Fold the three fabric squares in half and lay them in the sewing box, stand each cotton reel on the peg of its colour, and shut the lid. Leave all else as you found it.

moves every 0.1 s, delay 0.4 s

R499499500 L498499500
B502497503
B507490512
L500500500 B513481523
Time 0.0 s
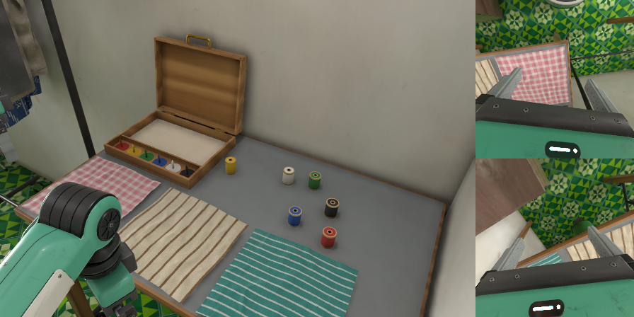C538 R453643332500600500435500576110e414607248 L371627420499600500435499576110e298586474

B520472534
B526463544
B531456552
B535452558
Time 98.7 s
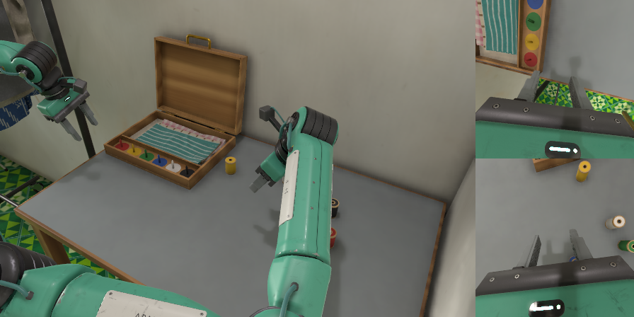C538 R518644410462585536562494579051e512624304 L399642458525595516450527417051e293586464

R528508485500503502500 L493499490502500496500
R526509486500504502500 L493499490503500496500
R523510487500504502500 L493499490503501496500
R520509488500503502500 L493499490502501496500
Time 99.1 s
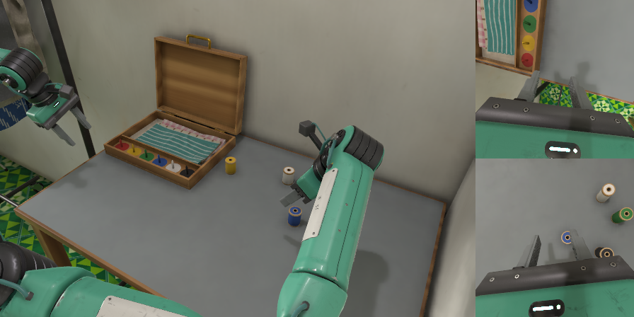C538 R533648402460583538566497575051e512625301 L396642454531593519451533419051e288586463

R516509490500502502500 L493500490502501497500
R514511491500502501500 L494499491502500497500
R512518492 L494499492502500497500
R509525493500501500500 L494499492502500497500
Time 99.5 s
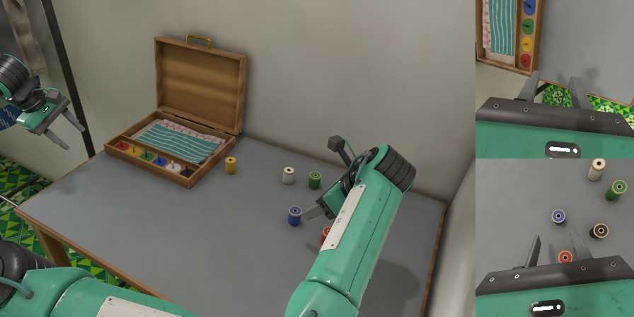C538 R544652396459582541570499572051e511626301 L394642449537590523452539421051e284585462

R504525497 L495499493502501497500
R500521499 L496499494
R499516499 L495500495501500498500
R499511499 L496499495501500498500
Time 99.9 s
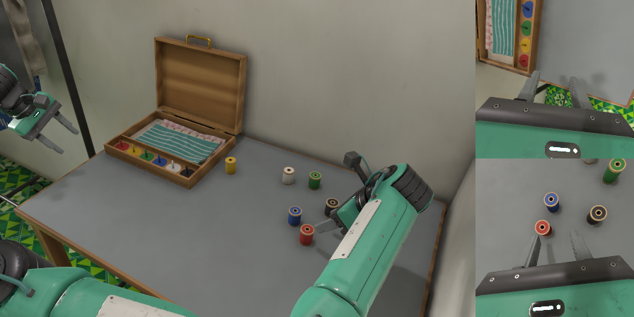C538 R550660393459581542571500570051e511626300 L391642446541588526454544423051e281585462

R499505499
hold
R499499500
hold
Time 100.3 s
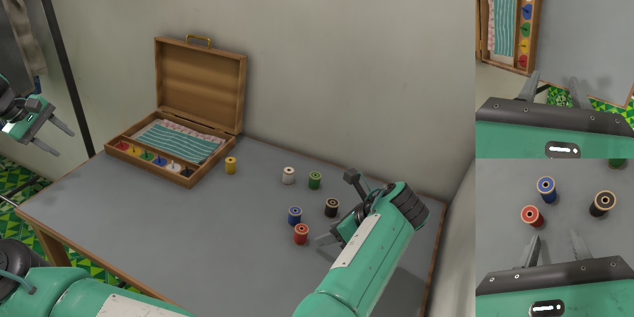C538 R550669393459581542571500570051e511626300 L390642444544586527455547424051e280585462

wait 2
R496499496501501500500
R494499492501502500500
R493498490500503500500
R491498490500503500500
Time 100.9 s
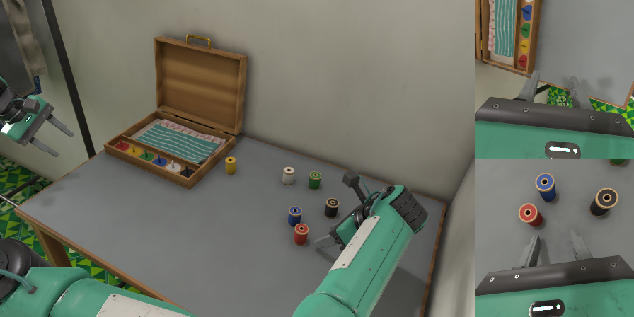C538 R550669393459581542571500570051e511626300 L390642444544586527455547424051e280585462

R490498490500504500500
R490499491500504500500
R490499493500505500500
R490499495500505500500
